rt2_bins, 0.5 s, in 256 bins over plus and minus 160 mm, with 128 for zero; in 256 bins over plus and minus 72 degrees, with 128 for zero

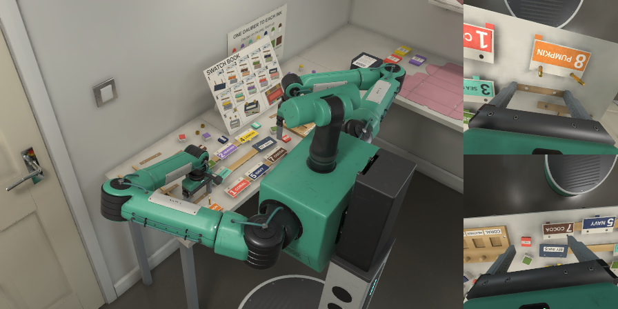R 382 -399 913, 0 0 -100, 0 100 0, 110. L 488 34 812, 0 0 -100, 6 100 0, 99. Base. Camera -286 839 2055, 45 -58 -68, -79 -61 0

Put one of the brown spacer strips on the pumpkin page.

0 139 166 99 128 129 120 0 128 128 128 128 128 128 31 128 128 128
